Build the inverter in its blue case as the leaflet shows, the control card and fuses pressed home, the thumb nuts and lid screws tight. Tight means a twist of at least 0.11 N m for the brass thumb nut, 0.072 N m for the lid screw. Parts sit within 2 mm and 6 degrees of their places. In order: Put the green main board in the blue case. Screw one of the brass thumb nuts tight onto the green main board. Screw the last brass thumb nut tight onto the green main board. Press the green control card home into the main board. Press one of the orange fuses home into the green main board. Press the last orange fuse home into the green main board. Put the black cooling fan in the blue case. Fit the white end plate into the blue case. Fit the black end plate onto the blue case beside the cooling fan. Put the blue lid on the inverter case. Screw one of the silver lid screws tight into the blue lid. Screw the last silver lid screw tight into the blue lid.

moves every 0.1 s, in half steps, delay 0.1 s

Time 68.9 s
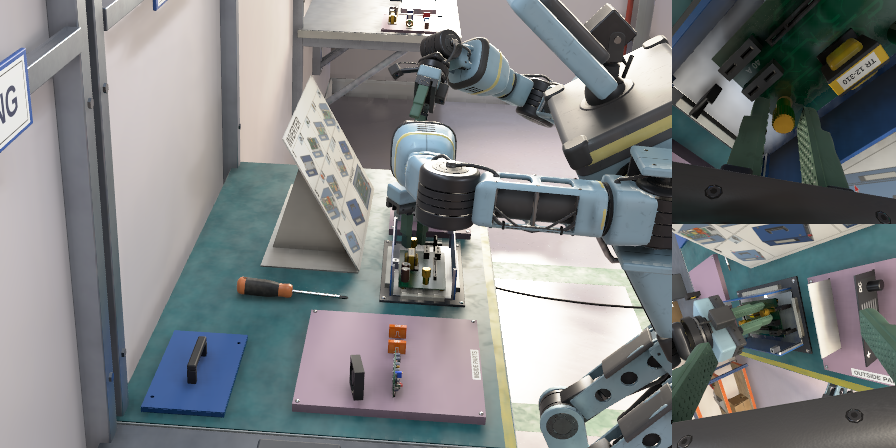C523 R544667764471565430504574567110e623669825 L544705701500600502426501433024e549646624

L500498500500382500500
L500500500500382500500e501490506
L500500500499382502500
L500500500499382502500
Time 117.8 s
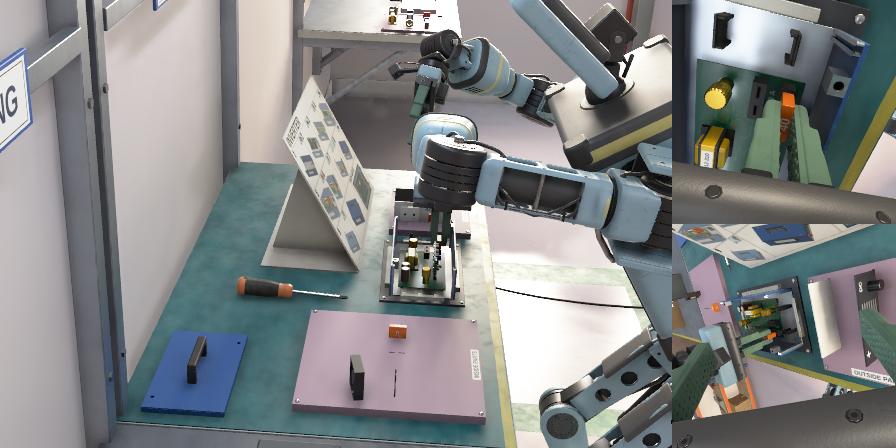C523 R544667764471565430504574567110e623669825 L557704700501600501600500493008e550636624

hold
L501524498
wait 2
L500512500
L500504500498500499510
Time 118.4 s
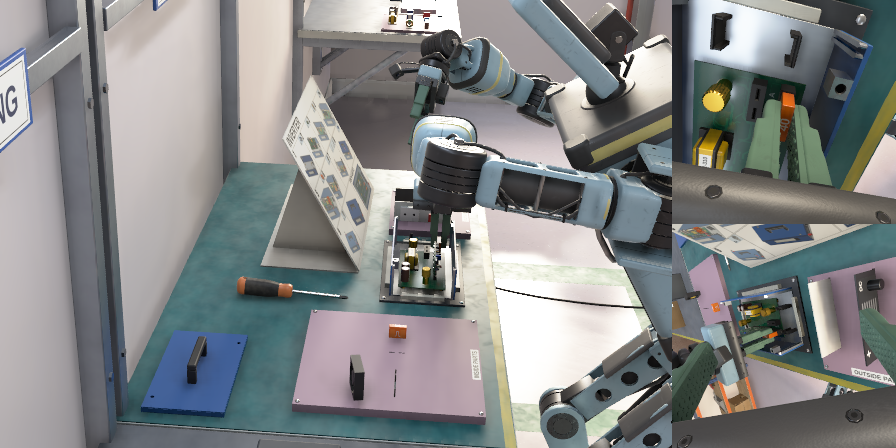C523 R544667764471565430504574567110e623669825 L557705700501600501600499493008e550637624

L501502498500500500506
hold
L500498500
hold
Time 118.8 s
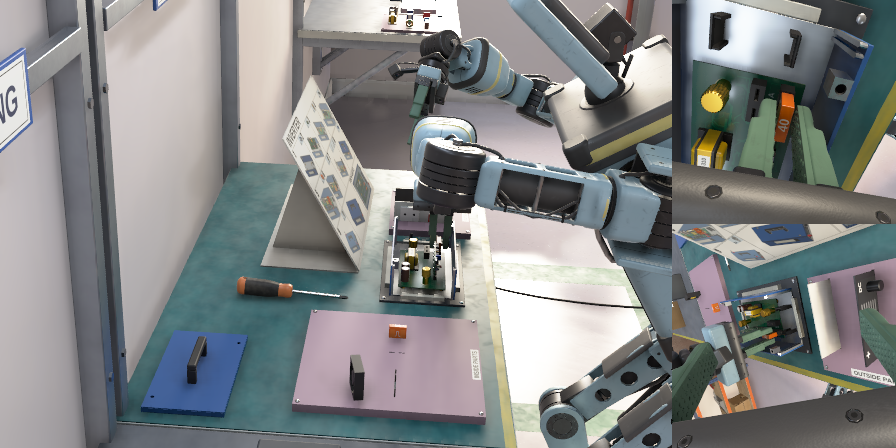C523 R544667764471565430504574567110e623669825 L557705700501600502600499493014e550637623

hold
hold
L500482500
L500462497500498500518
L496446483500490500500
